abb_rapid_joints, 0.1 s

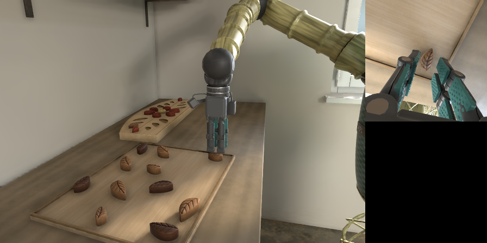R joints 122 27 61 122 109 66 86, 569 6 64, 0 0 -100, -5 -100 0, 31. Torso joints 478. Base. Camera 465 766 362, 25 -92 -29, -97 -26 -2
MoveAbsJ [122.1,26.8,61.3,121.9,109.2,65.5,86.4], vmax, fine, tool0;
g_MoveTo 31.2;
Set_torso [477.8];
Set_base [0.0,0.0,0.0];

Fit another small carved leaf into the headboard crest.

MoveAbsJ [121.4,26.6,60.8,121.8,108.3,65.0,85.7], vmax, fine, tool0;
